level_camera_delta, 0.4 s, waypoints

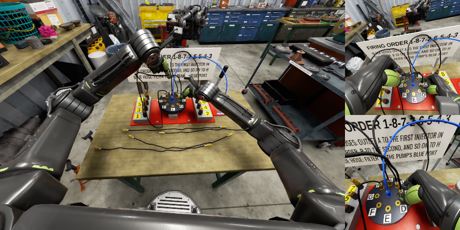R 49 434 513, -60 78 20, 32 0 95, 1, tips 15 35 124, 16 57 126, 6 45 63, -10 41 57, -22 41 51. L -23 285 489, 39 90 19, 36 5 -93, 0, tips 15 -38 126, 17 -53 126, 6 -45 63, -10 -43 56, -22 -42 51. Base. Head 3 49. Camera 570, 0 76 65, 100 0 0

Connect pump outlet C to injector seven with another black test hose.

R498501512500500500500t504529487i506471485m500500500r500501499l500500499 L502503510500500500500t504465483i506533483m500501500r500500499l501501501 E499500
